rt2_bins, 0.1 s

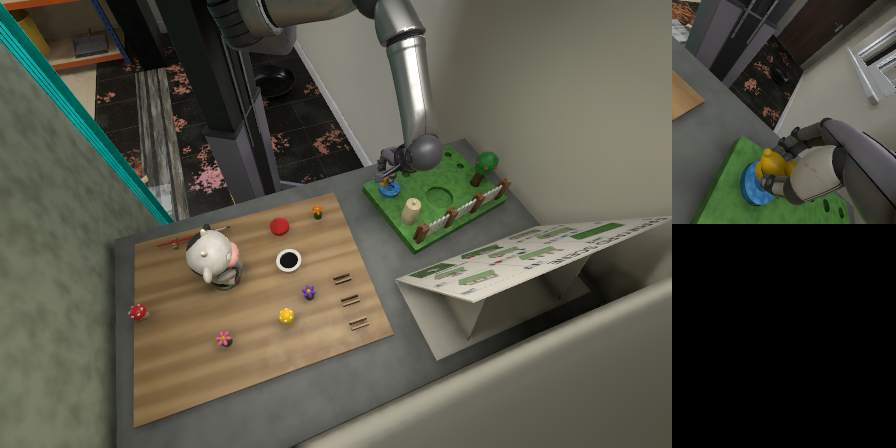R 420 -267 100, -2 0 -100, -42 91 1, 21, tips 12 23 104, 20 57 106, 5 55 105, -8 36 47. Base. Camera 387 -808 702, -9 53 -84, 98 19 1

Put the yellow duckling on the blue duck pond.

0 132 132 125 129 126 141 236 128 128 128 128 128 128 128 128 128 128 128 128 128 128 128
